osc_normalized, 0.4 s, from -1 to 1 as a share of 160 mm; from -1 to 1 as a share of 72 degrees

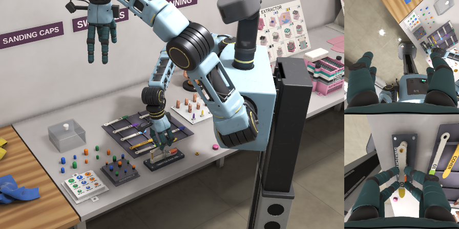R 305 -162 81, -20 1 -98, 62 -77 -14, 7, tips 19 -11 130, 19 12 131, -19 12 131, -19 -11 131. L 454 141 624, 0 0 -100, 0 -100 0, 112, tips 19 66 131, 19 -66 131, -19 -66 131, -19 66 131. Base. Camera 187 1280 1168, 5 -84 -55, -100 -8 3

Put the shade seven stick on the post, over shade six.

[-0.011, -0.005, -0.153, -0.003, -0.082, 0.011, 1.00, 0.000, 0.000, 0.000, 0.000, 0.000, 0.000, 0.000, 0.000, 0.000, 0.000, 0.000, 0.000, 0.000, 0.000, 0.000, 0.000, 0.000, 0.000, -1.00, 0.000, 0.000, 0.000, 0.000, 0.000, 0.000, 0.000, 0.000, 0.000, 0.000, 0.000, 0.000, 0.000, 0.000, 0.000]
